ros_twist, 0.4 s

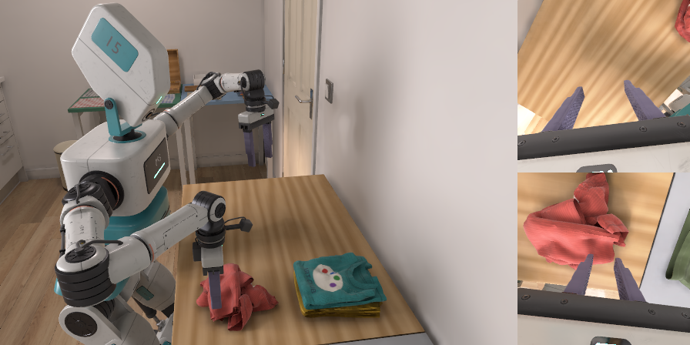R 348 -268 76, 0 -1 -100, 20 -98 1, 42. L 426 205 249, 7 -5 -100, -55 -83 0, 80. Base. Camera 531 -1051 795, -8 90 -43, 100 8 -2

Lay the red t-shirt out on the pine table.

right_twist: {linear: {x: -0.003, y: 0.009, z: -0.027}, angular: {x: 0.00, y: 0.00, z: 0.00}}
right_gripper: {position: 0.042}
left_twist: {linear: {x: 0.000, y: 0.000, z: 0.000}, angular: {x: 0.00, y: 0.00, z: 0.00}}
left_gripper: {position: 0.080}
cmd_vel: {linear: {x: 0.000, y: 0.000}, angular: {z: 0.000}}
